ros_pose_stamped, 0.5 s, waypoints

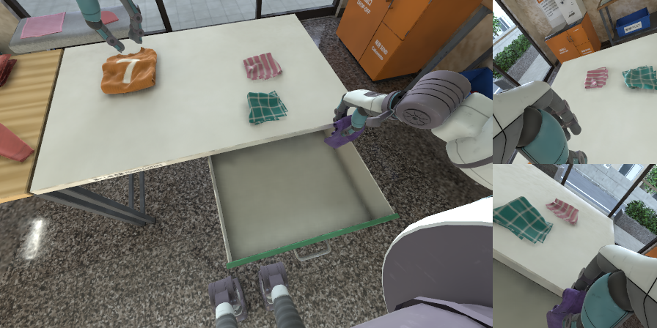R 490 -416 854, 1 0 -100, 100 -2 1, 16, tips 22 35 153, 30 71 155, 6 72 155. L 759 148 1062, 0 0 -100, -57 82 0, 27, tips 21 -34 153, 30 -82 154, 5 -82 154. Base. Head -15 64. Camera 201 -16 1354, 42 -11 -90, -26 -97 0
right_pose: {position: {x: 0.4902, y: -0.4163, z: 0.8539}, orientation: {x: 0.716, y: 0.698, z: 0.004, w: 0.001}}
right_gripper: {position: 0.0164}
right_thumb: {thumb_x: 0.0219, thumb_y: 0.0345, thumb_z: 0.1534}
right_index: {index_x: 0.0295, index_y: 0.0705, index_z: 0.1547}
right_middle: {middle_x: 0.0057, middle_y: 0.0722, middle_z: 0.1547}
left_pose: {position: {x: 0.7593, y: 0.1483, z: 1.0617}, orientation: {x: 0.296, y: -0.955, z: 0.000, w: 0.001}}
left_gripper: {position: 0.0273}
left_thumb: {thumb_x: 0.0214, thumb_y: -0.0340, thumb_z: 0.1532}
left_index: {index_x: 0.0296, index_y: -0.0817, index_z: 0.1543}
left_middle: {middle_x: 0.0054, middle_y: -0.0817, middle_z: 0.1541}
base: {forward: 0.0000, left: 0.0000, turn_left: 0.000}
head: {pan: -0.263, tilt: 1.116}

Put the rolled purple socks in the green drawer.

right_pose: {position: {x: 0.3520, y: -0.4184, z: 0.7147}, orientation: {x: 0.707, y: 0.707, z: 0.002, w: 0.001}}
right_gripper: {position: 0.0125}
right_thumb: {thumb_x: 0.0217, thumb_y: 0.0362, thumb_z: 0.1535}
right_index: {index_x: 0.0295, index_y: 0.0692, index_z: 0.1544}
right_middle: {middle_x: 0.0058, middle_y: 0.0712, middle_z: 0.1545}
left_pose: {position: {x: 0.7590, y: 0.1485, z: 1.0621}, orientation: {x: 0.296, y: -0.955, z: 0.000, w: 0.001}}
left_gripper: {position: 0.0275}
left_thumb: {thumb_x: 0.0214, thumb_y: -0.0338, thumb_z: 0.1531}
left_index: {index_x: 0.0296, index_y: -0.0819, index_z: 0.1544}
left_middle: {middle_x: 0.0054, middle_y: -0.0817, middle_z: 0.1540}
head: {pan: -0.261, tilt: 1.114}
